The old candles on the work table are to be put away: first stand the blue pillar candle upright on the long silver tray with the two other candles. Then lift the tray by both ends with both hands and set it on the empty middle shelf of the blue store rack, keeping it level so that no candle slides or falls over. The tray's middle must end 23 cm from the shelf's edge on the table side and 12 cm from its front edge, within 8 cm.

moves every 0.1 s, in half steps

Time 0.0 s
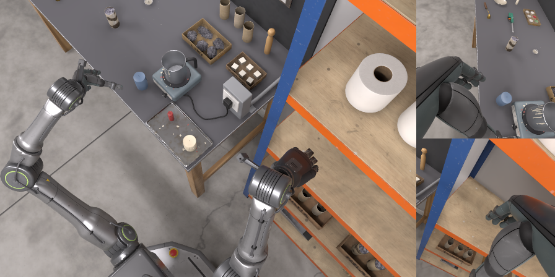C570 R547758316500600500574500567114t518487647i525624648m505625649r485625645l467623622e513767243 L406792409562572531572463442114t518513647i525376648m505376649r485375645l467377622e344794328

R499500494 L499498497
Lm500502500
Li498500500m500523498r500512501l500503502
Li495500500m500552482r500549492l502526508
Li494500499m502563454r502569465l507563495
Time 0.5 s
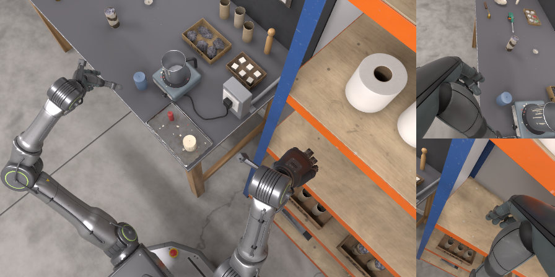C570 R547758316500600500574500567114t518487647i525624648m505625649r485625645l467623622e513767243 L406792409562572531572463442105t518513647i523376648m504404645r485396645l467386627e344794328

R500500496 Lm503544450r503557437l509571461
Li498499500m502518466r503525446l506544446
Ll501511459
Lm500501492l500499485
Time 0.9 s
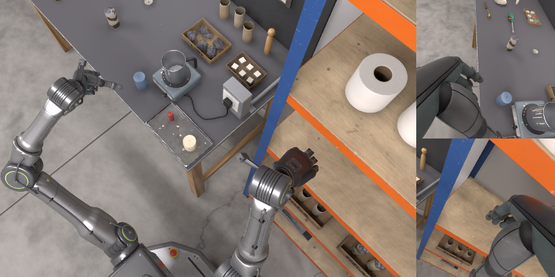C570 R547758317500600500574500567114t518487647i525624648m505625649r485625645l467623622e514767244 L406792409562572531572463442083t518513647i519375648m507448594r488452580l474455576e344794328

Lr500500498l500498495
Ll501499497
Ri501500500r500488501l500497501 Ll500499497
Ri502500500m502500500r500451492l502474508
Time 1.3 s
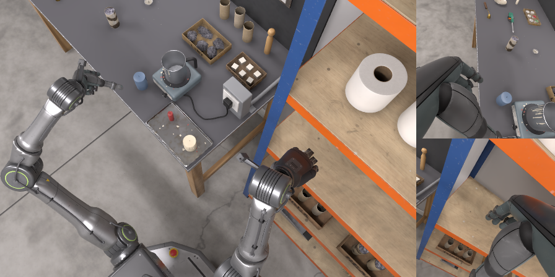C570 R547758317500600500574500567114t518487647i526624649m505625649r485616646l467620624e514767244 L406792409562572531572463442083t518513647i519376648m507448589r488452579l474453572e344794328

Ri503500500r502431465l507437495
Rm502500500r503443437l509429461
Rr503475446l506456446
Rl501489459
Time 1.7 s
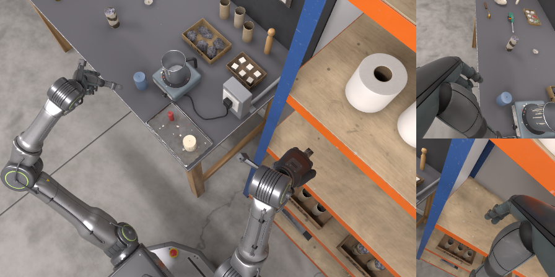C570 R547758316500600500574500567114t518487647i528624648m507625649r488548582l475544582e514767244 L406792409562572531572463442083t518513647i518376648m507448589r488452579l474453572e344794328

Rl500501485
Ri500499500r500500498l500501494
R501492494503498499500t500503501i500494501m500496500l501501496e516508508 L499496497501498498500
R506480487507496500500t500507501i500491501m500493500e538516512 L499496497501494494500
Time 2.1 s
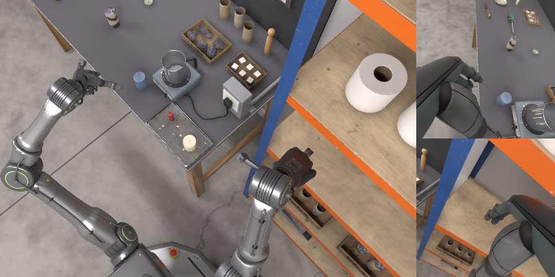C570 R547758316500600501574499568114t518489647i528619649m507622649r488548579l475546572e514767244 L406792409562572531572463442083t518513647i519376648m507448589r488452579l474453572e344794328

R510466480513494499500t500510501i500489500m500490500e548516506 L501494498499490490500
R519444469523490498500t500511500i500490500m500490500e553508491 L503494499499482483500
R524422461530486497500t500510500i500490500m500489500e547492470 L503492499498476477500
R528404451537482497500t500510500i500490500m500489500e546482456 L503492499497470470500
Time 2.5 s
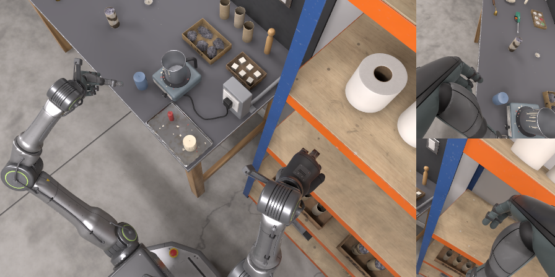C570 R551748313501599514569489571087t518503648i528605649m507609649r488548579l475546571e523769243 L407791409566565538574454450083t518513647i518376648m507448589r488452579l474453572e343795328

R528396447541480495500t500510500i500490500m500489500 L502492501497468467500
R528396444542480493500t500511500i500490500m500490500 L502494501497466467500
R527400441541480490500t500510500i500489500m500490500 L501494503495466466500
R524406439540480489500t500510500i500489500m500489500 L499494502495466466500
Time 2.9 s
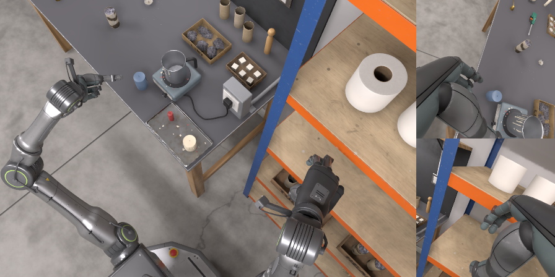C570 R556730305503593537559468574060t518516648i528592649m507595649r488548579l475546571e531766234 L407789411569553550572439467083t518513647i518376648m507448589r488452579l474453572e342797330

R519414439539478487500t500510500i500495500m500489500 L500494500495466466500
R514422443538478484500t500509500i500496500m500495500 L498494499494466468500
R511434445537476483500t500503500m500496500 L500496500494466468500
R504446453534474479500t500499500i500499500m501500500 L498496499494466468500
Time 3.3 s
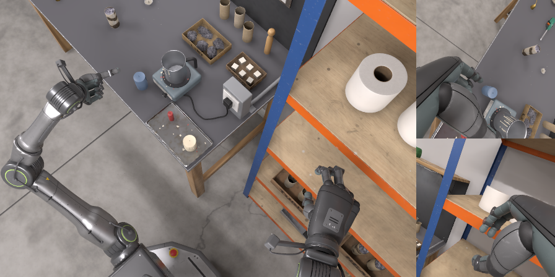C570 R558716296506582557545447572044t518524648i528586649m507587649r488548579l475546571e542768228 L407788412566541562563424483083t518513647i518376648m507448589r488452579l474453572e341799331

R497458460531474477500t500503499i500497499m500496499r500500499l500500499 L498496499492466467500
R486476473528472475500t500502500i500499500m500499500r500499500l501500500 L497496498492468467500
R478494486525470475500t500503500i500498500m500499500r500500499l501500500 L498496496492468467500
R472518504520468475500t499500500i500501500m500501500r500500501l500500501 L496498495492468467500
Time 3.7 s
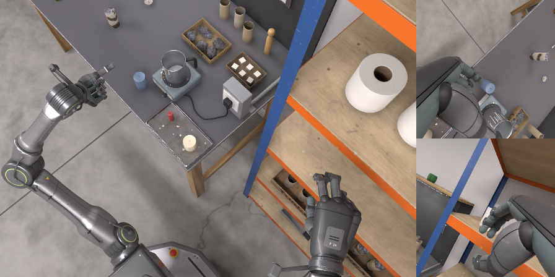C570 R556712293507570571524430567041t518526648i528584649m507585649r488548578l475546571e554774226 L406788412560532573549413498083t518513647i518376648m507448589r488452579l474453572e341801332

R464540520516466475500 L499498494492466467500
R456564536511464474500t500499500 L499500494492466467500
R449582548508462476500 L497500493492468467500
R448596557506462480500 L497500493491468466500
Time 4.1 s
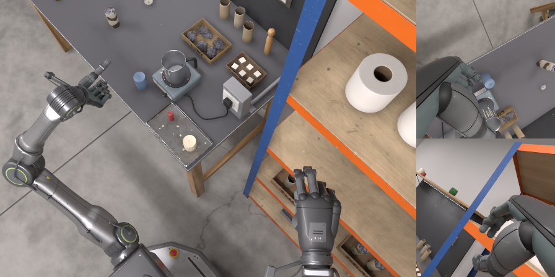C570 R548722300503564576499424565042t518526648i528585649m507586649r488548579l474546571e565787232 L405787412550525583530405510083t518513647i518376648m507448589r488452579l474453572e340803333

R446604560501462484500 L497500493490468468500
R446606560499464487500 L498502492490468468500
R448608557498464492500 L497502489490468468500
R447610554497464493500 L497504489488468467500
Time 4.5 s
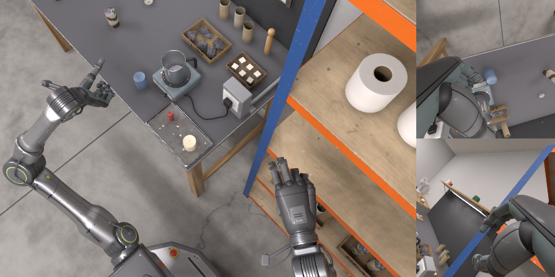C570 R539740310493564576480424562042t518526648i528586649m507586649r488548579l474546571e572803241 L404788412537522590508402520083t518513647i518376648m507448589r488452579l474453572e340804334

R447612552495466497500 L497504489488468467500
R445612546496466500500 L500504488488468467500
R443612542496466500500 L499504487488468467500
R443610538496466502500 L500504488488470467500
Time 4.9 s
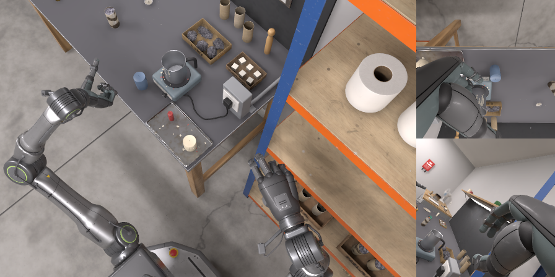C570 R529760318479566572467426559042t518526648i528586649m507586649r488548579l474546571e575820250 L404789411524523594483405527083t518513647i518376648m507448589r488452579l474453572e339806335

R445604532497470505500 L501504487488470467500
R452590524497474505500 L502504485487470468500
R461574518498478503500 L502504485487472471500
R472552511498482503500 L501504487488474474500
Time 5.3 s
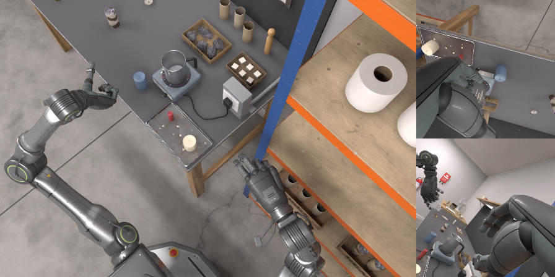C570 R520775323467566567460426554042t518526648i528586649m507586649r488548579l474546572e573836258 L403790409511527596461412529083t518513647i518376648m507448589r488452579l474453572e339807336

R480536506499488502500 L501504487490480478500
R489518503 L501502491494484482500
L500500493496490488500
R499500497
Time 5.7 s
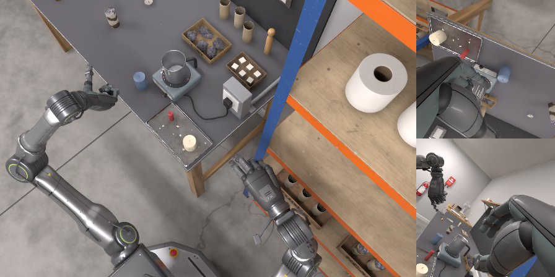C570 R518779324464567565459426553042t518526648i528586649m507586649r488548579l474546571e572841260 L403792408505530595450418529083t518513647i518376648m507448589r488452579l474453572e339808338

L500498496
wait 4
R499498494 L499496494
R500496493 L500494493
hold
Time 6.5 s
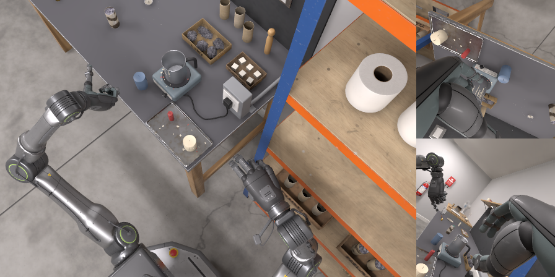C570 R518779324464567565459426553042t518526648i528586649m507586649r488548579l474546571e573841260 L403791407505530595450418529083t518513647i518376648m507448589r488452579l474453572e339808338

hold
hold
hold
hold
L499498497501498498500
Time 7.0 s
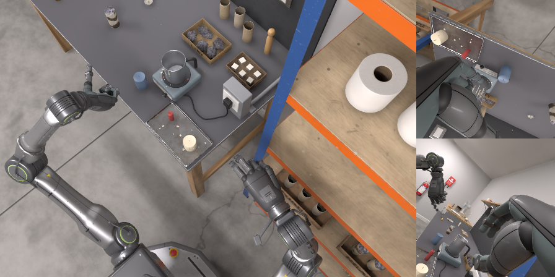C570 R518779323464567565459426553042t518526648i528586649m507586649r488548579l474546571e573841260 L403791407505530595450418529083t518513647i518376648m507448589r488452579l474453572e339808337

L501496498502496497500
L503496502501490494500
L506494506502486489500
L507492507502482485500
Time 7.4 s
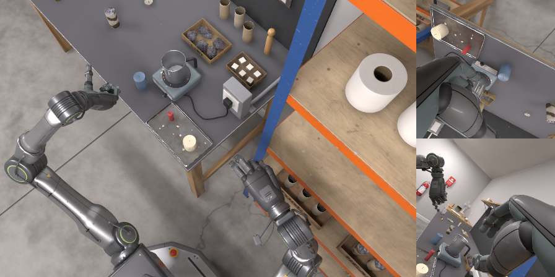C570 R518779323464567565459426553042t518526648i528586649m507586649r488548579l474546571e573841260 L404791408501529596445421525083t518513647i518376648m507448589r488452579l474453572e339807337

L510490511504478479500
L511490512503474476500
L515488514505472473500
L518486513506470468500
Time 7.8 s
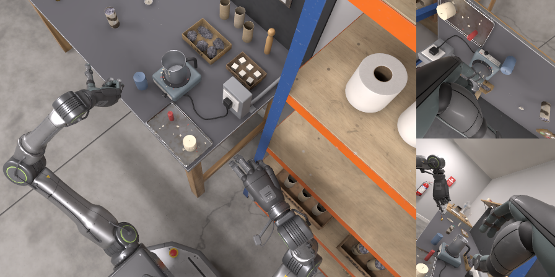C570 R518779323464567565459426553042t518526648i528586649m507586649r488548579l474546571e573841260 L405789411490528595431429513083t518513647i518376648m507448589r488452579l474453572e339805335

L522486514508470465500
L525486516507470462500
L528486515507472462500
L531486515507474459500
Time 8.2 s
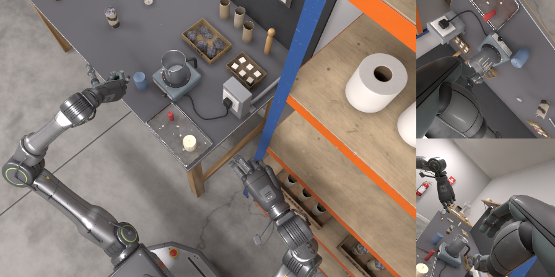C570 R518779323464567565459426553042t518526648i528586649m507586649r488548579l474546571e573841260 L409788414478529593416446497083t518513647i518376648m507448589r488452579l474453572e340801332

L534486514508476458500
L536488513508478458500
L538488512507482459500
L540488508505484461500
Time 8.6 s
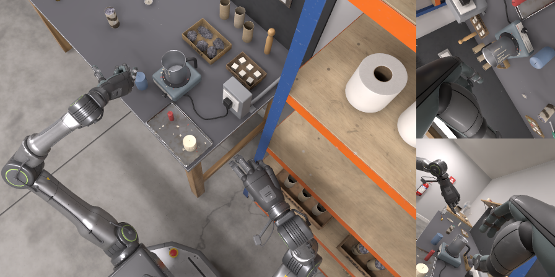C570 R518779323464567565459426553042t518526648i528586649m507586649r488548579l474546571e573841260 L414786416473531591407466485083t518513647i518376648m507448589r488452579l474453572e342798330

L541488507504488463500
L539490505505490465500
L536492503504494467500
L531494503504496472500
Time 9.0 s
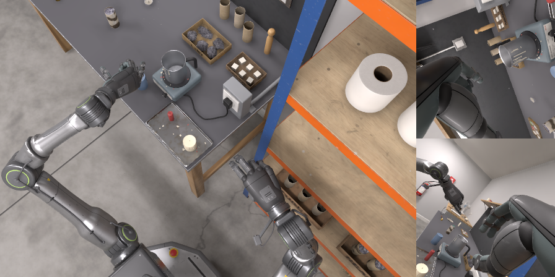C570 R518779323464567565459426553042t518526648i528586649m507586649r488548579l474546571e573841260 L422785418474536590403488477083t518513647i518376648m507448589r488452579l474453572e344795329

L528494501503498476500
L523494500502498482500
L518496497501498487500
L511496497501500491500
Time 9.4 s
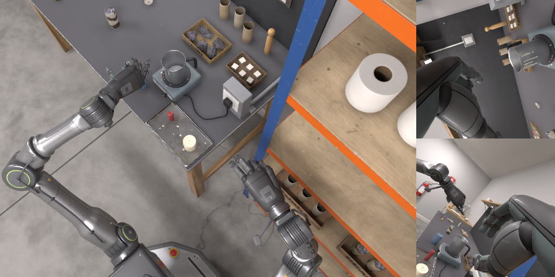C570 R518779323464567565459426553042t518526648i528586649m507586649r488548579l474546571e573841260 L426785418476538590403499475083t518513647i518376648m507448589r488452579l474453572e345793328

hold
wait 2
L500498496
hold
hold
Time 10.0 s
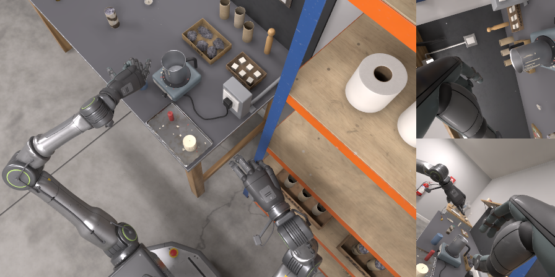C570 R518779323464567565459426553042t518526648i528586649m507586649r488548579l474546571e573841260 L426785418478538590403500476083t518513647i518376648m507448589r488452579l474453572e345794328

L487490499t500497501i499508502
L471484501499498497500t500494501i499510501
L456478506500498496500t500491501i500508501
L449478506499498494500t500493502i500508501m500500499r500500499l501500499
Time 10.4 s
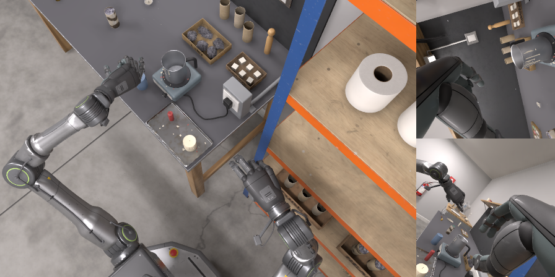C570 R518779323464567565459426553042t518526648i528586649m507586649r488548579l474546571e573841260 L421782419478538590403502475070t518505648i518386649m507448589r488452579l474453571e343797331

L446478507499500494500t499500500i501500500r500501500
L446482507496500495500t500499500i500498500r500500501
L448484508495502497500t500494501i500505501m500500499r500500499l500500499
L451490510493502496500t500486502i500515502m500500496r500500496l500500497
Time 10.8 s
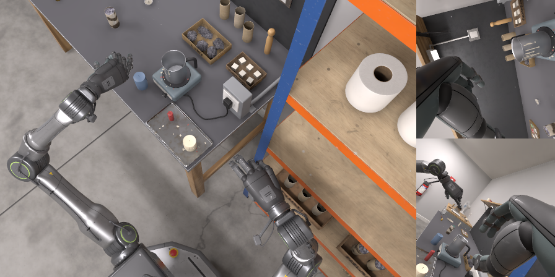C570 R518779323464567565459426553042t518526648i528586649m507586649r488548579l474546571e573841260 L413780421480541589403504476064t518501649i518390650m507448587r488452578l475453570e340808339

L457492509492504497500t500484502i500518501l501500497
L464496508492508497500t500489501m500500496r500500496l501499497
L474498505493510500500t500513497i500485498m500500504r500500503l500501503
L483500504492512502500t500516497i500483498e517530537
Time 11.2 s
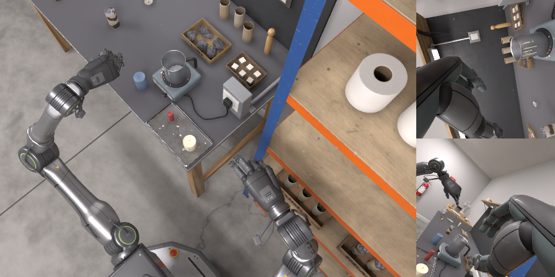C570 R518779324464567565459426553042t518526648i528586649m507586649r488548579l474546571e573841260 L407779423486545588402505482058t518497650i518394650m507448586r488453576l475453569e343818349

L492504502492514502500t500512497i500485498r500500503l500500502e499498497
L497502498492516502500t500503499r500499501l500500501e486478473
L502500497493516503500i500498500
R499498497 L508496495495516504500
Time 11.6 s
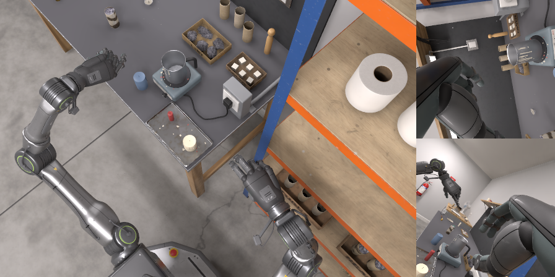C570 R518779323464567565459426553042t518526648i528586649m507586649r488548579l474546571e573841260 L407780423493549587400502490069t518504648i518385649m507448589r488452578l474454571e342815346

L511496493495516504500
L513494494496514502500
hold
L505496496
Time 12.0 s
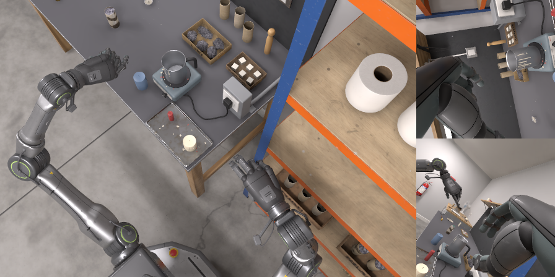C570 R518779323464567565459426553042t518526648i528586649m507586649r488548579l474546571e573841260 L409780423498551586400500497069t518504648i518385649m507448589r488452578l474454571e341808340

L502496497500502500500
hold
hold
hold
hold
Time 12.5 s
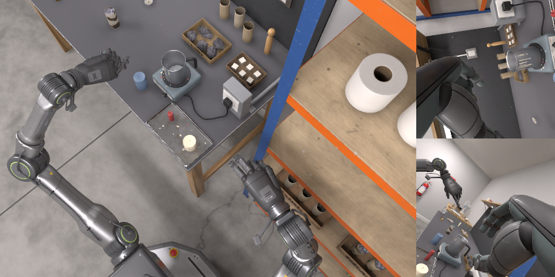C570 R518779323464567565459426553042t518526648i528586649m507586649r488548579l474546571e573841260 L410780423498551586400500498069t518504648i518385649m507448589r488452578l474454571e341807339

hold
L499496494501502498500
L499492494502504497500
L499490494505506496500
L500486496505506496500
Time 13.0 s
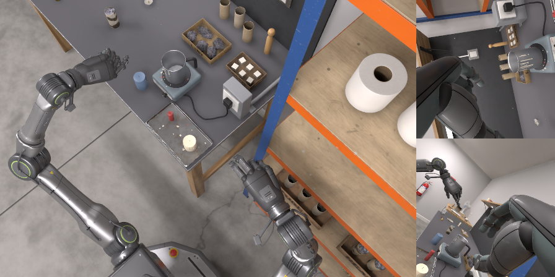C570 R518779323464567565459426553042t518526648i528586649m507586649r488548579l474546571e573841260 L410779423501550586400502500069t518504648i518385649m507448589r488452578l474454571e341810341

L500484496505508496500
L501480494506508494500
L501478494509510494500
L501476494510512492500
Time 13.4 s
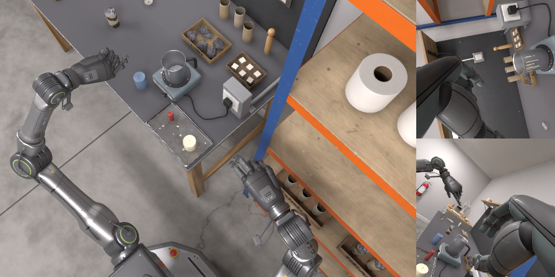C570 R518779323464567565459426553042t518526648i528586649m507586649r488548579l474546571e573841260 L410776422507547588400505505069t518504648i518385649m507448589r488452578l474454571e341812343

L504474493510514492500
L505470492510516492500e510524530
L507466488513516491500e513524532
L510464487514518490500e519528538
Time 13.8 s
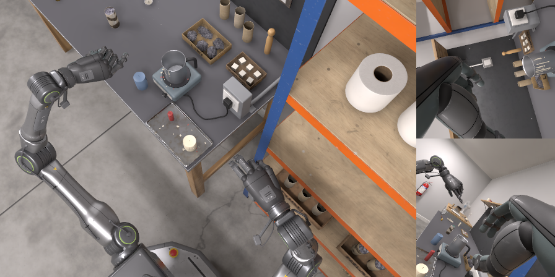C570 R518779323464567565459426553042t518526648i528586649m507586649r488548579l474546571e573841260 L411771421517541590401509514069t518504648i518385649m507448589r488452578l474454571e342816347

L510462487515518491500e522528537
L511458486516518489500e525524539
L515454483518520490500e529522540
L517450480519520488500e534520540
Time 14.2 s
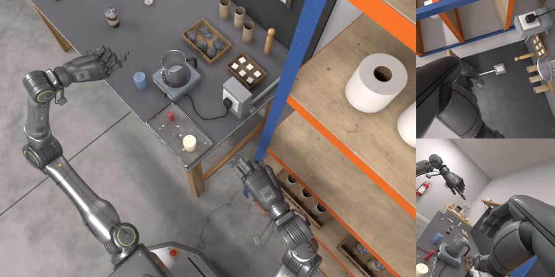C570 R518779324464567565459426553042t518526648i528586649m507586649r488548579l474546571e573841260 L414764419529531590404513526069t518504648i518385649m507448589r488452578l474454571e346820353

L520448479521522489500e538516540
L522446476521522489500e543514541
L525446475522522490500e547510541
L532452475522520495500e555506544
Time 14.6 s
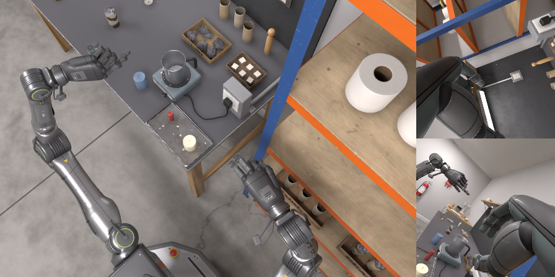C570 R518779324464567565459426553042t518526648i528586649m507586649r488548579l474546571e573841260 L418755416543518589410515540069t518504648i518385649m507448589r488452578l474454571e353823360

L543468480520516503500
L556484490517510511500
L565500505514502516500
L566512522507492519500
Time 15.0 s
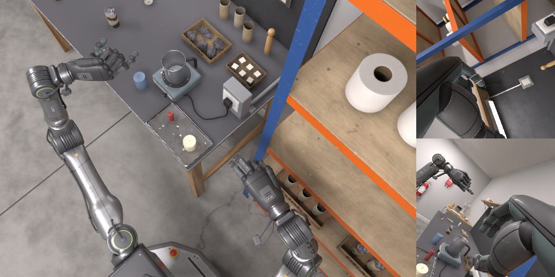C570 R518779323464567565459426553042t518526648i528586649m507586649r488548579l474546572e573841260 L425751414549511587413509548069t518504648i518385649m507448589r488452578l474454571e365823368

L559518534503482518500
L552518537499476516500
L547516534499474513500
L545514530498474511500
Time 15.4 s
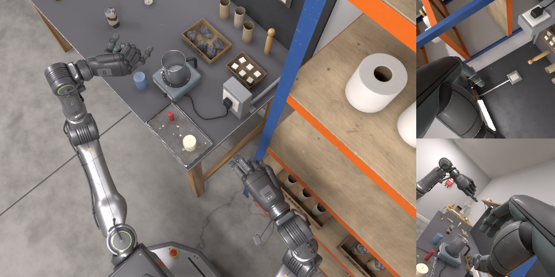C570 R518779324464567565459426553042t518526648i528586649m507586649r488548579l474546571e573841260 L436755421537515592407498538069t518504648i518385649m507448589r488452578l474454571e379822374

L541510525496476510500
L539506520497476508500
L536504513497476508500
L532502508499478506500
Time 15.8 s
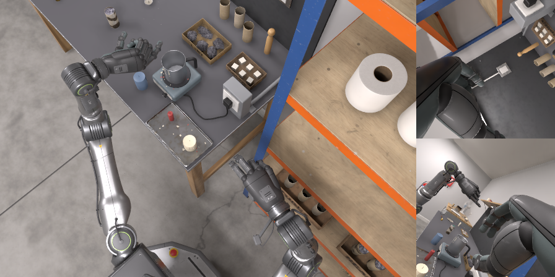C570 R518779324464567565459426553042t518526648i528586649m507586649r488548579l474546571e573841260 L442757426523518596403493525069t518504648i518385649m507448589r488452578l474454571e392822378

L529500506497478505500
L525498501498480503500
L524496499498482503500
L522496495499484502500
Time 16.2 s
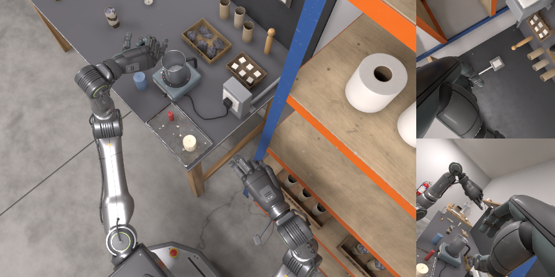C570 R518779324464567565459426553042t518526648i528586649m507586649r488548579l474546571e573841260 L447758427511520597401491513069t518504648i518385649m507448589r488452578l474454571e402821379

L519496496497486501500
L516496493497488501500
L513496494497490501500
L510496492500492500500
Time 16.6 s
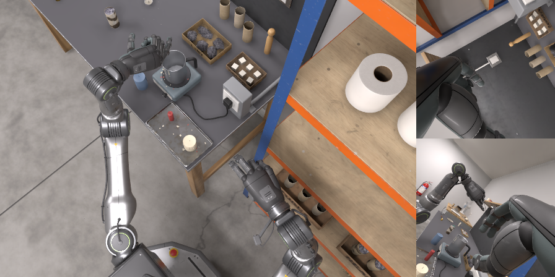C570 R518779324464567565459426553042t518526648i528586649m507586649r488548579l474546571e573841260 L449758427504522598401491506069t518504648i518385649m507448589r488452578l474454571e409819379

L506496494500492500500
L503496495
hold
hold
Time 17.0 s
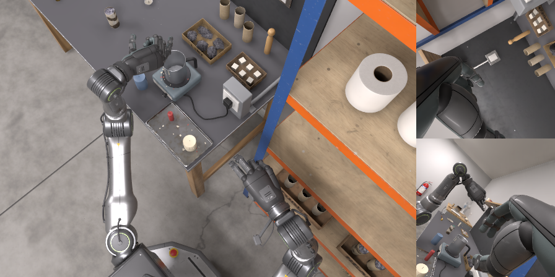C570 R518779323464567565459426553042t518526648i528586649m507586649r488548579l474546571e573841260 L450758427500522598400491502069t518504648i518385649m507448589r488452578l474454571e411819379

L500496496
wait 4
R500506496e499510502 L499504497e502510501
R500516496e499520502 L499514497e502522501
R499530497e499534502 L499528497e502536501
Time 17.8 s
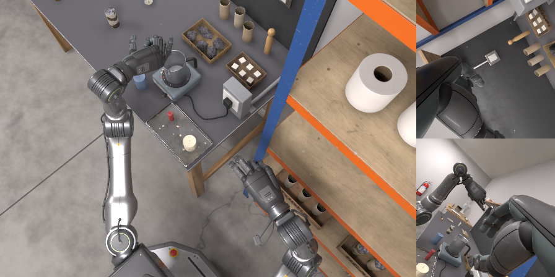C570 R518780323464567565459426553042t518526648i528586649m507586649r488548579l474546571e573842260 L450759426500522598400491502069t518504648i518385649m507448589r488452578l474454571e411820379

R499542497e499546502 L500542496e502548501
R499554497e499560502 L500554496e498560503
R499562497e501568503 L500562496e495566504
R499562497e501568503 L499560497e495566504
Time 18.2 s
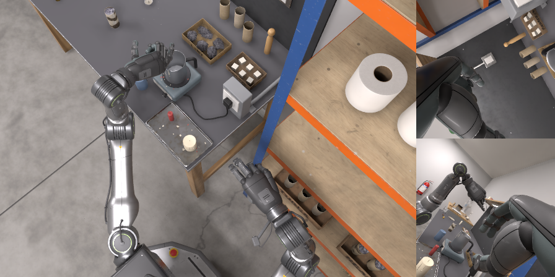C570 R518789323464567565459426553042t518526648i528586649m507586649r488548579l474546572e573851260 L450768426500522598400491502069t518504648i518385649m507448589r488452578l474454571e411829379

R499556497e499562502 L499556497e499562502
R500556496e499560502 L499554497e501560503
R500550496e500556500 L499550497e503558502
R500552496e500556500 L499550497e503556502
